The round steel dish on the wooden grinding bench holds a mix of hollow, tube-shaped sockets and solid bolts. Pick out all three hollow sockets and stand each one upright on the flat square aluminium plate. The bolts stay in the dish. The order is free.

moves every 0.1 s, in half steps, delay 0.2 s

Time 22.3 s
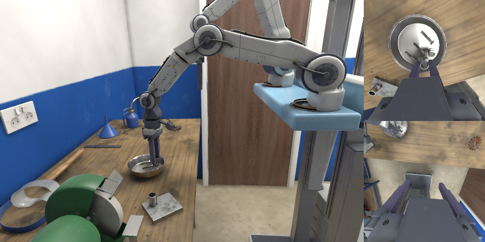C519 R521544483500600500510500599080e584445494 L471607442499600500540501591023e525497427

L517442397501490497500
L522472375499488498500
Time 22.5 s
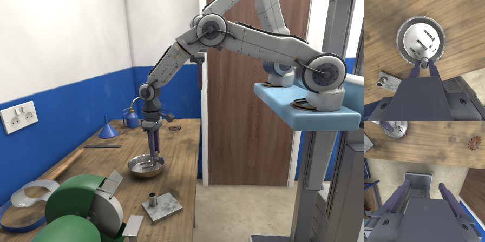C519 R521544483500600500510500599080e584445494 L472599439499600500539500592023e527491426

L524490366499488498500
L525500364500488500500
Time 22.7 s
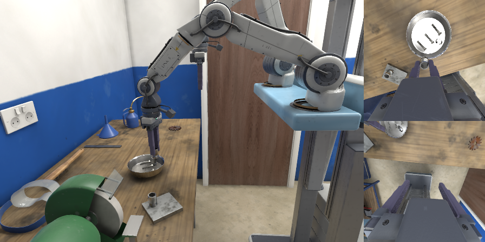C519 R521544483500600500510500599080e584445494 L474594430500600500536500593023e529485421

L524504362500488500500
L524510362500488500500
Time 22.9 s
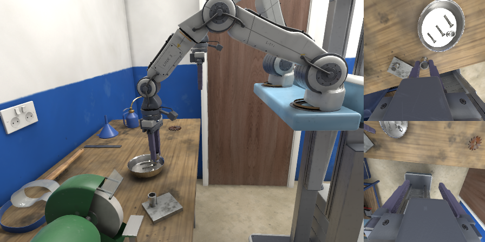C519 R521544483500600500510500599080e584445494 L476593419500600500533500594023e530481415

L523516365500488500500
L522534370500490500500
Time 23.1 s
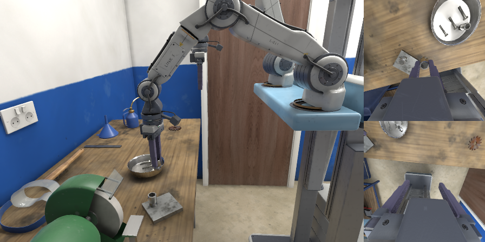C519 R521544483500600500510500599080e584445494 L478594407500600501530499595023e530480408

L521552383
L514570418
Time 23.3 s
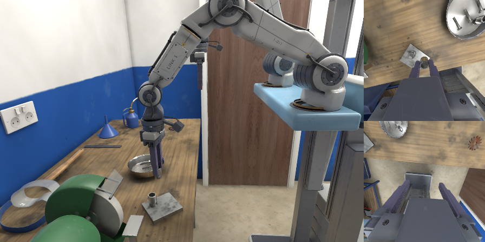C519 R521544483500600500510500599080e584445494 L480595396500600501526499596023e531479401

L508578452497498499500
L504572481
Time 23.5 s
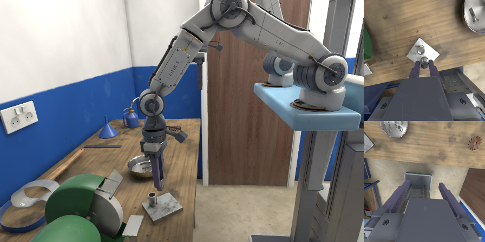C519 R521544483500600500510500599080e584445494 L482600386500600501525499597023e530481395

L502556492
L501534497
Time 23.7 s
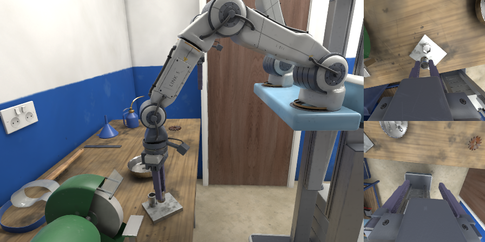C519 R521544483500600500510500599080e584445494 L482607383501600501524499597023e528485392

hold
hold
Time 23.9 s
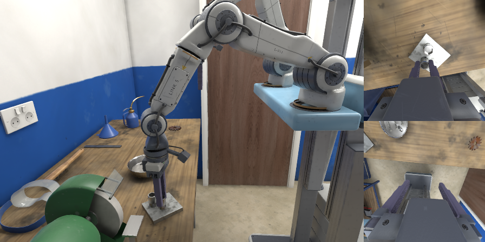C519 R521544483500600500510500599080e584445494 L482611382501600500524500597023e526489391

hold
L500500500500500500510
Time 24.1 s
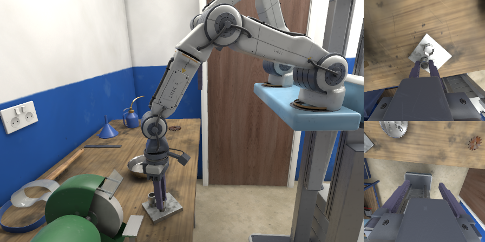C519 R521544483500600500510500599080e584445494 L482613382501600500524500597023e526491391

L500500500500500500508
hold
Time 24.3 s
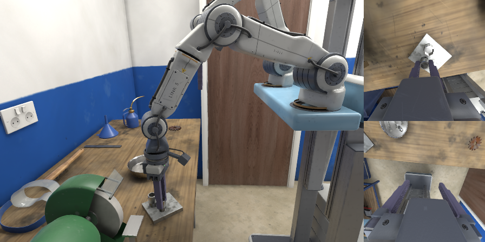C519 R521544483500600500510500599080e584445494 L482613382500600500524500597025e526491391

hold
L500496500
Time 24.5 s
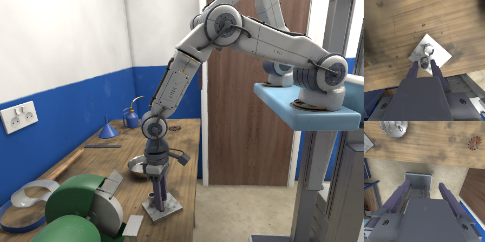C519 R521544483500600500510500599080e584445494 L482613382500600500524500597031e526491391

L500474500
L500448504
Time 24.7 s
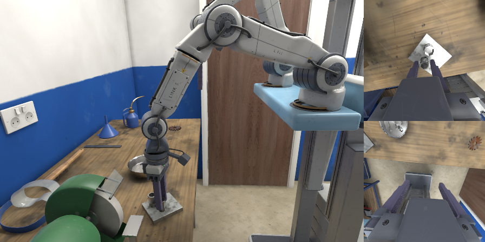C519 R521544483500600500510500599080e584445494 L482613382500600500524500597031e526491391

L496424524500488500500
L491414549500476500500
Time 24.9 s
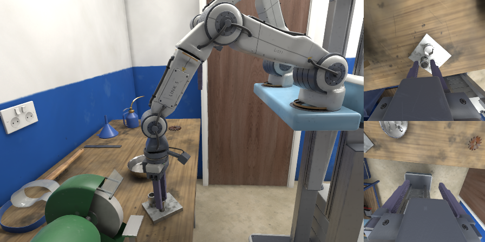C519 R521544483500600500510500599080e584445494 L482611382500600500524500597031e526490391

L485428581500466500500
L480448607500460500500
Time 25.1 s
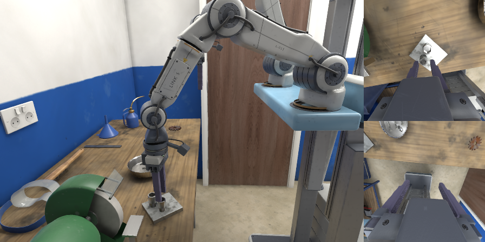C519 R521544483500600500510500599080e584445494 L482604384500600500521500598031e528486392

L478472623500456500500
L475486629500454500500
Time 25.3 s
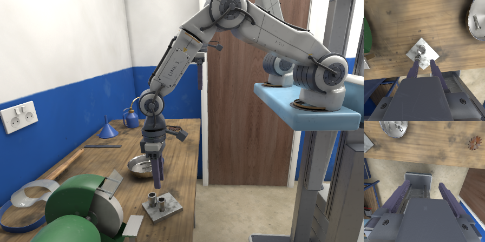C519 R521544483500600500510500599080e584445494 L481598391500600500511500599031e530481396

L475496629501454502500
L475498629501454502500
